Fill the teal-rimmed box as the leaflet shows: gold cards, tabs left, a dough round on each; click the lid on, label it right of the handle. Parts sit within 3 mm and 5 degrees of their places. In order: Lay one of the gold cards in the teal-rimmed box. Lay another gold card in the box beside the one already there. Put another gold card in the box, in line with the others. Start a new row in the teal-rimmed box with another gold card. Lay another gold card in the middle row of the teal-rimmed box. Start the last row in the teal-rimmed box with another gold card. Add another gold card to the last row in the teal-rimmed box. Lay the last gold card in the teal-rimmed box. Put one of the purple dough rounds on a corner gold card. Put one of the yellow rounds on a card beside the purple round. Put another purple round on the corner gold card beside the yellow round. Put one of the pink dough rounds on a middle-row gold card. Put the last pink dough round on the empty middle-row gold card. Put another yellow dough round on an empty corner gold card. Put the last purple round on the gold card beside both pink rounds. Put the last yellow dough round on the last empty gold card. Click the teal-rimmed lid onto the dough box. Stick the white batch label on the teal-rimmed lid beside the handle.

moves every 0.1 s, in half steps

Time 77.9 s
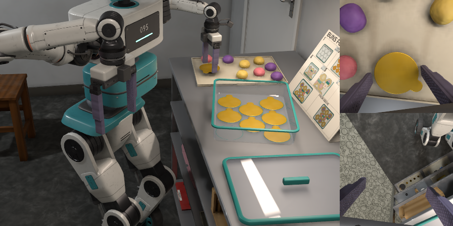C529 R458659521500600500553500585128e385606526 L540718742499600501531501405103e470643768

L500502500
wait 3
L500500500500500500488
hold
hold
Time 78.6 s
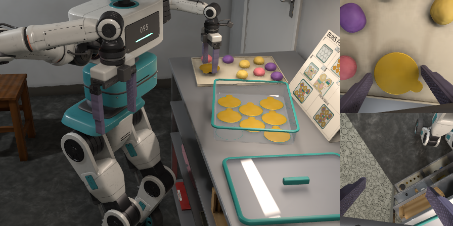C529 R458659521500600500553500585128e385606526 L540718742499600501531501405103e470643768

hold
hold
hold
L500486500500500500497
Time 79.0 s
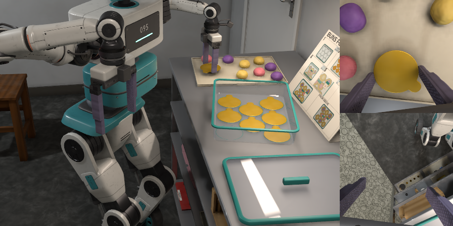C529 R458659521500600500553500585128e385606526 L540718742499600501531501405093e470643768

L500466500
L501442487500490500500e499498502
L501418466500470500500e514500503
L504422437500450500500e541498506
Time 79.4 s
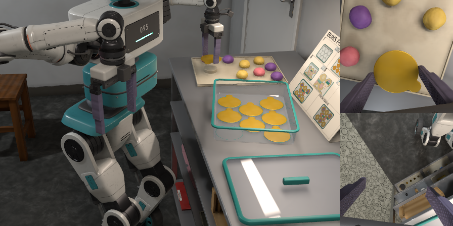C529 R458659521500600500553500585128e385606526 L540703737500600501545500411093e471642768

L507446406499436502500e572496507
L508470389499426502500
L507488386499422502500
L506498388499420502500
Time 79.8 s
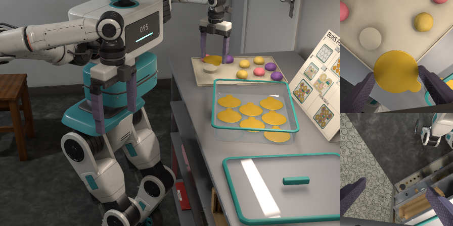C529 R458659521500600500553500585128e385606526 L542697714499600501586501448093e490640769

L506500393500418500500e615486481
L505500395498416499500e616486469
L507500397498414499500e612482461
L505502401497416501500
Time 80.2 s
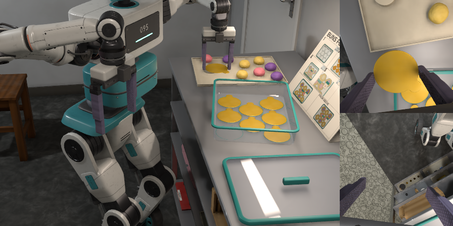C529 R458659521500600500553500585128e385606526 L543697694500600501600500502093e516636763

L506500403497416501500
L506500403498414499500
L506500403498414499500
L506500403498416499500
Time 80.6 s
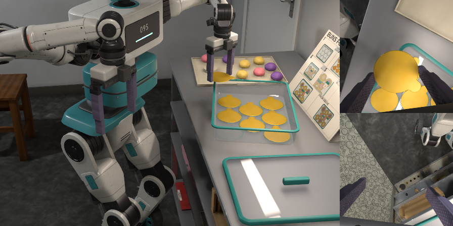C529 R458659521500600500553500585128e385606526 L544697670500600501574500567093e538632747

L507500402497416501500e573486413
L506500399497416501500e565484407
L506500399498416499500e556486402
L505500395498416499500e547484392
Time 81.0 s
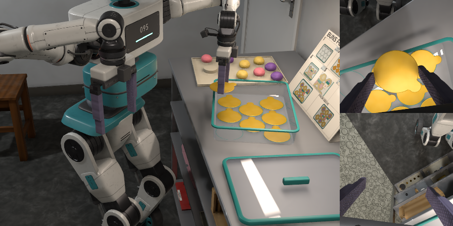C529 R458659521500600500553500585128e385606526 L545697648500600500519500598093e553629725

L508500387498416499500
L508502383498418499500
L508506383498426499500
L509512392498438499500
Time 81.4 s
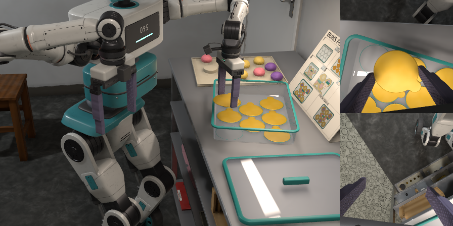C529 R458659521500600500553500585128e385606526 L547699622500600501462499592093e560627699

L506518410498452499500
L505524433498468499500
L505528461498484499500
L503522482498494499500
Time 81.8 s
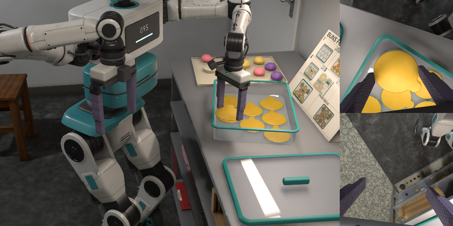C529 R458659521500600500553500585128e385606526 L547704610500600501443499582093e560629683

L502510494
hold
L502500501498500499500
hold
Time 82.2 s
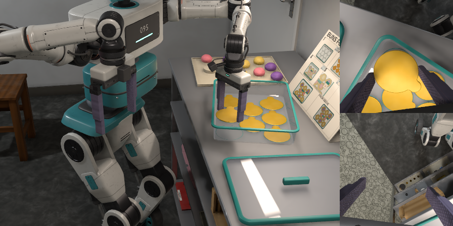C529 R458659521500600500553500585128e385606526 L548704609500600500443500582093e560630683

L502502501498496499500
L507506503498486499500
L509514506498482499500
L505526504e500504500
